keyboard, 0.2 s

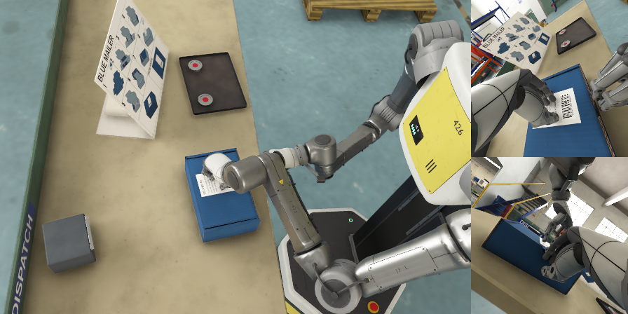R 181 1080 613, -63 76 -17, -73 -65 -20, 13, tips 16 35 134, 26 65 135, 7 65 135, -11 43 71. L 70 1045 584, -1 100 0, 58 0 -82, 24, tips 15 -28 135, 26 -68 136, 7 -69 136, -11 -43 71. Base. Camera 1141, 10 84 54, 99 -11 0

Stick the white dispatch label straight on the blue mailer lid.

R> z3 L> d18 f1 w6 x1 thumb 0 -2 0
